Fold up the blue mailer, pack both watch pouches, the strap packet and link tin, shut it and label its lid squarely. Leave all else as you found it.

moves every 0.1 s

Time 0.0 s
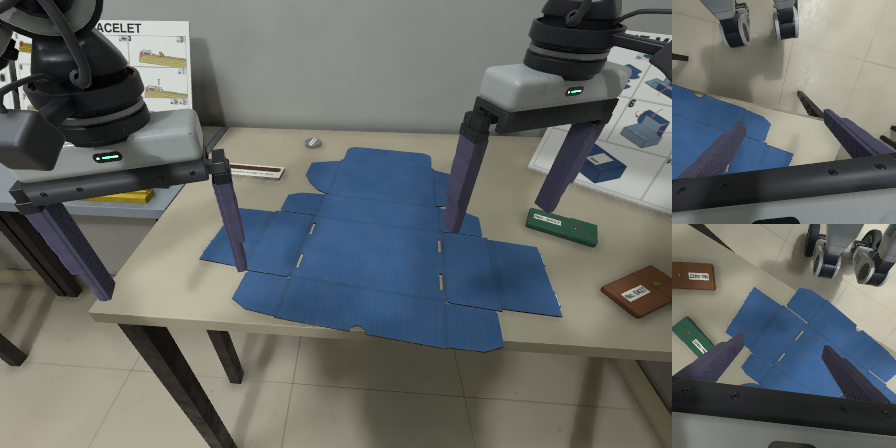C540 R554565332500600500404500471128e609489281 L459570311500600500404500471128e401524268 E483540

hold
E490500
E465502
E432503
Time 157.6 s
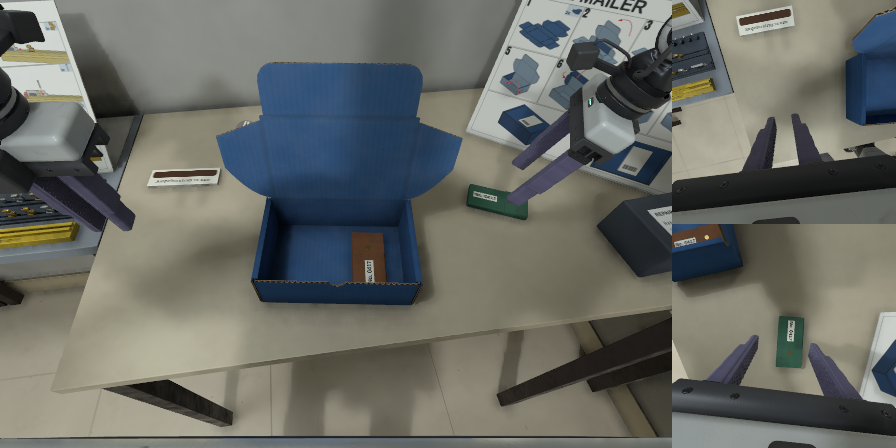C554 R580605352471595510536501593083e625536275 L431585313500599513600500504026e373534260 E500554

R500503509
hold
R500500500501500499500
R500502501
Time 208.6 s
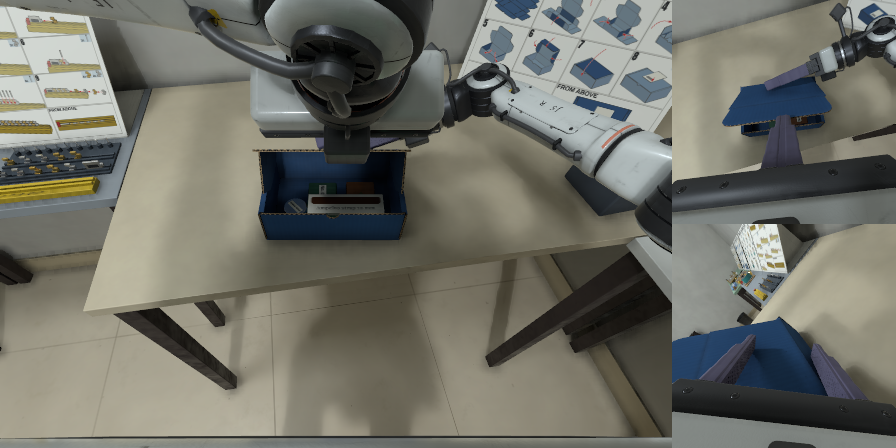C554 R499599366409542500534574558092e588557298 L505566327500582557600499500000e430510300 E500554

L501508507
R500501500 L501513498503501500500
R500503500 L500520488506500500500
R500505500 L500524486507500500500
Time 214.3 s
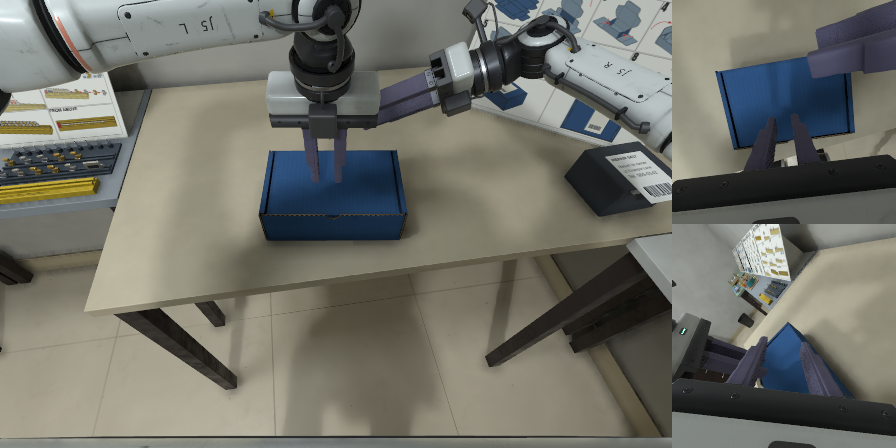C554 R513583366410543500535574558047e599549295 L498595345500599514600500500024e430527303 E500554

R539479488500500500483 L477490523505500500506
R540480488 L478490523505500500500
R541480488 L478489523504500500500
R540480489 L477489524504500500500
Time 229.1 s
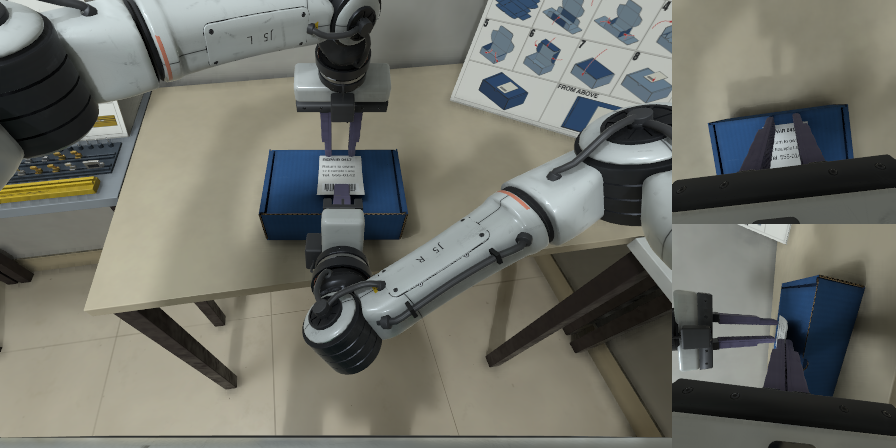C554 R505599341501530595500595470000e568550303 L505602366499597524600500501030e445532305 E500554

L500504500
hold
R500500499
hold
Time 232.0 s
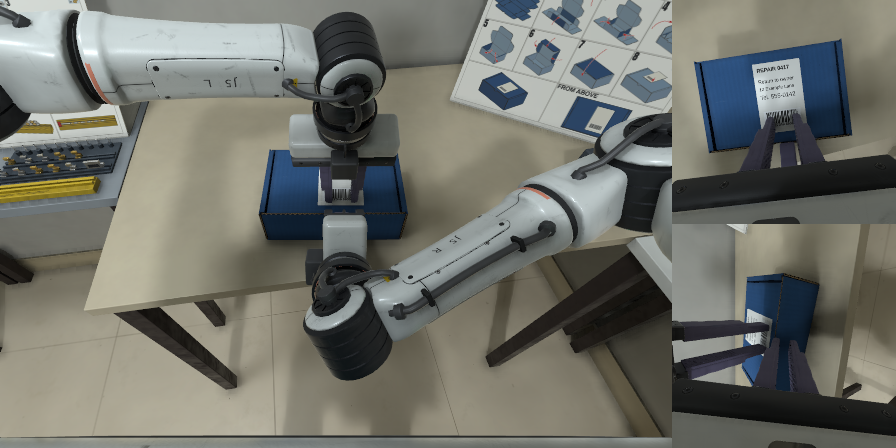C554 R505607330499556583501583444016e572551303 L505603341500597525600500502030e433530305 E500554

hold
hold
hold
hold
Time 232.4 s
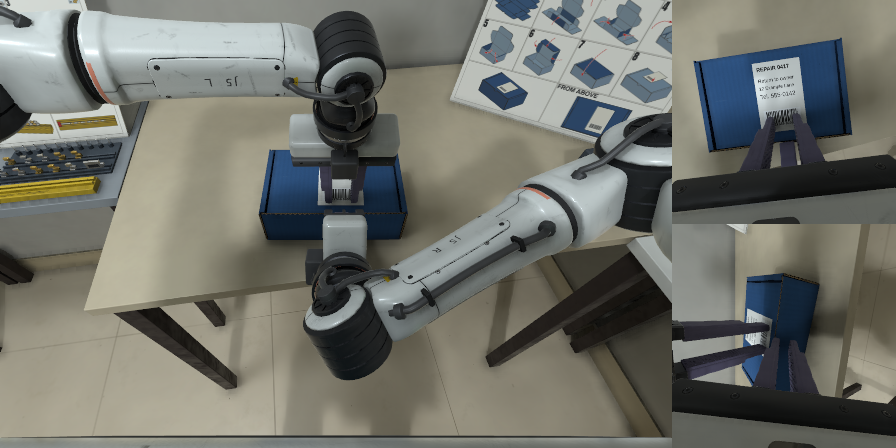C554 R505607330499556583501583444016e572551303 L505603341500597524600500501030e433530305 E500554

L500501502
hold
L500501502
hold
hold
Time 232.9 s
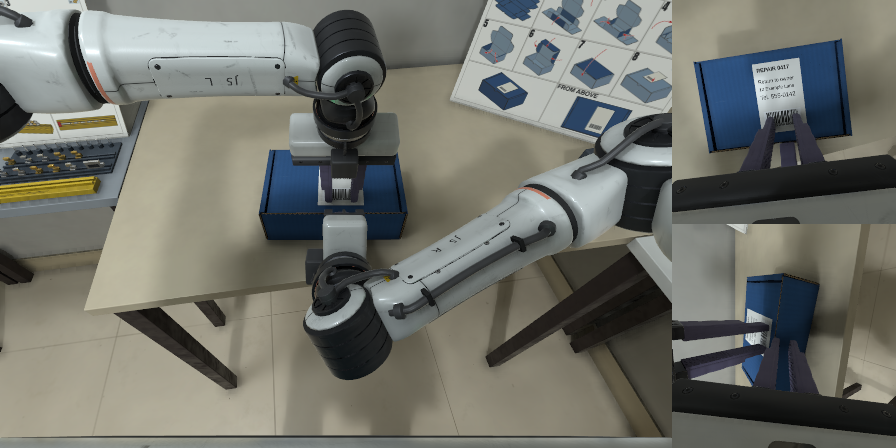C554 R505607330499556583501583444016e572551303 L505603341500597524600500501030e433530305 E500554

R510503497498500500503 L499491501500500500505
R520500492498500500509 L496480501500500500512
R527497493501500500500 L484475500
R531495495504500500517 L470476498500500500508
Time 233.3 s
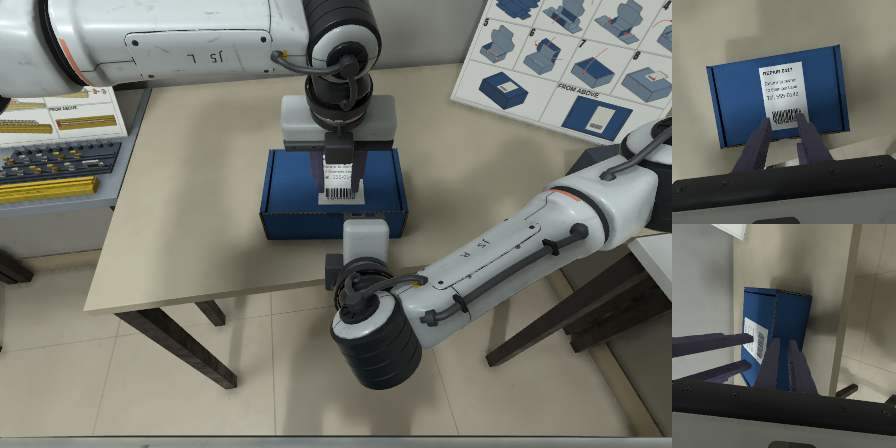C554 R512607327499556583501583444022e579550302 L502596341500597524600500501042e430526304 E500554

R535494499506501500500e529490495 L461478498
R538495501507501500506 L457479498500500500506
R539495502507500500500 L456479498
R539495502507500500507 L457480498499500501506
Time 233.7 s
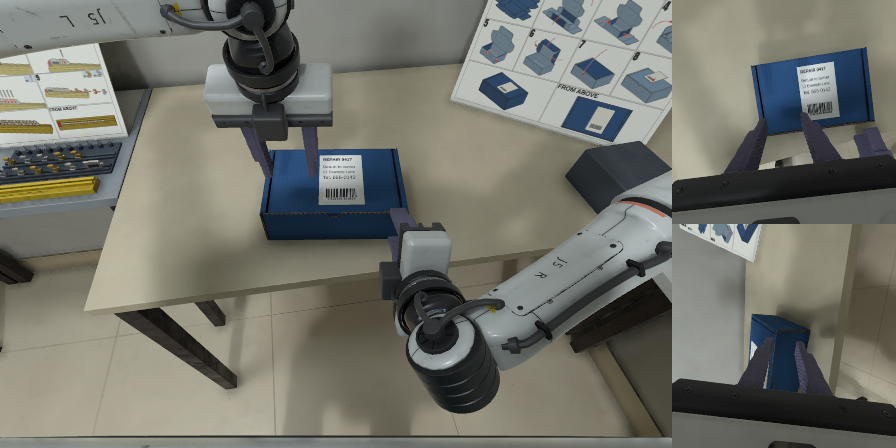C554 R529605327499548588500588452037e594547298 L483587340500597525600499501054e412522298 E500554

R539495502507501500500e539499480 L456480499
R539496502507501500500e546506471 L456480498
R539496502507500500500e548508462 L456479498
R537496501507500499500e543505461 L460481498
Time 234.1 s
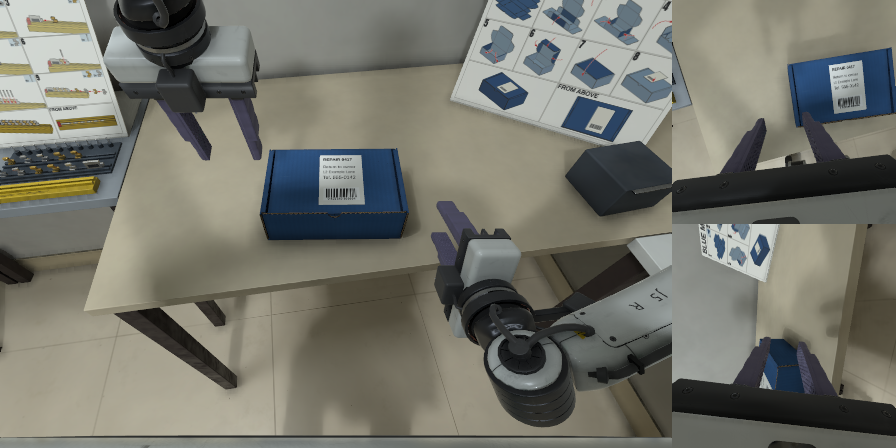C554 R546602328499538592500592462044e613548285 L464577339500597524600500501060e397520289 E500554

R522497500505500499500e526503475 L475489499
R507499500
hold
L501500500
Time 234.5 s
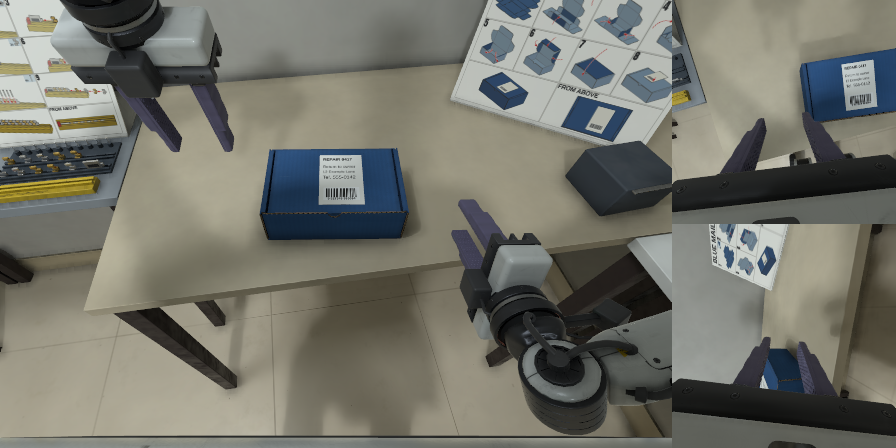C554 R552602328499534594501594466044e620548279 L457575339500597524600500501060e393519285 E500554

hold
hold
L500500500
L500500499
hold
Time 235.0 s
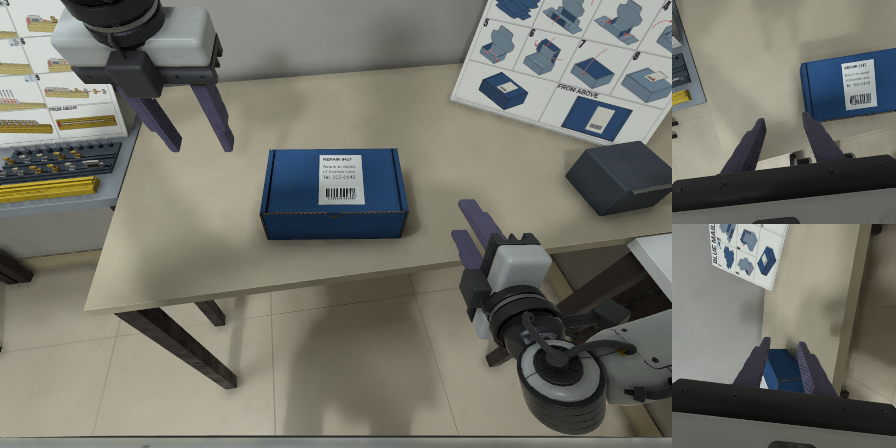C554 R552602329500534594501594466044e620548279 L458574339499597524600500501060e393519285 E500554

hold
hold
hold
hold
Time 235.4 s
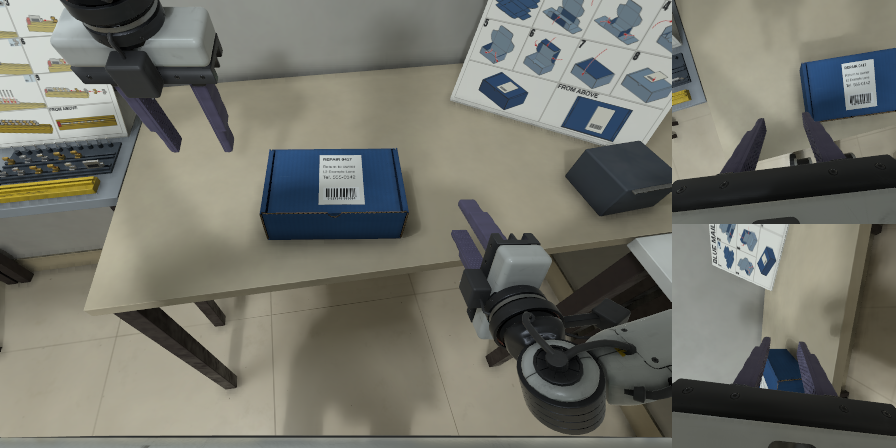C554 R552602329500534594501594466044e620548279 L458574339499597524600500501060e393519285 E500554

hold
hold
hold
hold
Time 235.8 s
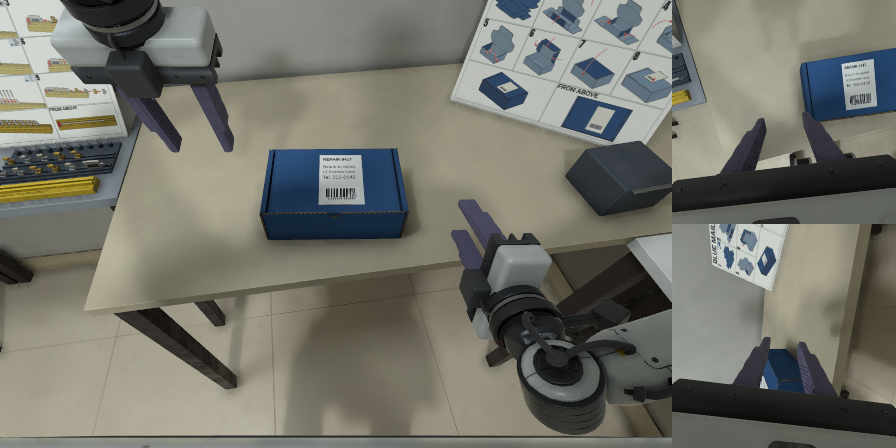C554 R552602329500534594501594466044e620548279 L458574339499597524600500501060e393519285 E500554

done
